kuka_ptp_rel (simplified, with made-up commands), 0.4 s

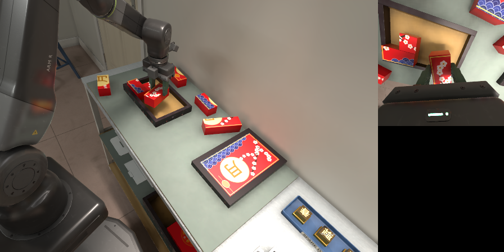R joints -12 45 82 0 53 9, 591 44 118, 0 -1 -100, 6 -100 1, 48. Torso joints 479. Camera 54 -410 668, 60 33 -73, 57 -82 9

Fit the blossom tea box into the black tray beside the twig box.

PTP_REL {A1 -6.02, A2 7.88, A3 -16.33, A4 0.13, A5 8.59, A6 19.00}
GRIP(45.0)
